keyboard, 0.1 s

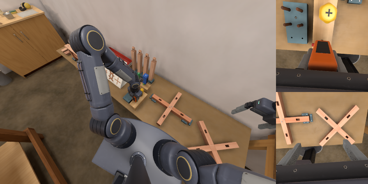R 512 433 112, 0 100 0, 78 0 -62, 100. L -23 686 356, 1 100 1, 77 0 -64, 42. Base. Camera 856, 0 86 51, 100 0 0

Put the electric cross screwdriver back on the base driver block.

L> z20
